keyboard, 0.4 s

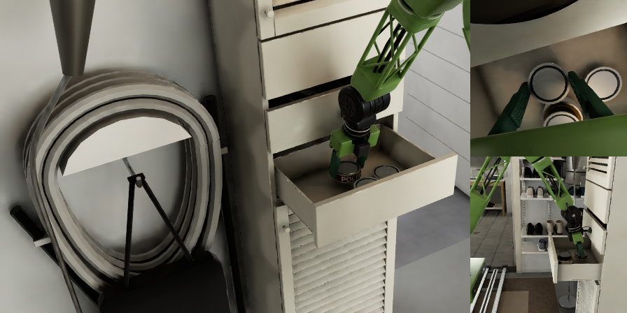R 202 817 1235, -12 95 27, 92 0 40, 71. Camera 869, -6 52 85, 99 11 0

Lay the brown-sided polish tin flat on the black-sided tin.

> d25 r37 s51 e9 x9
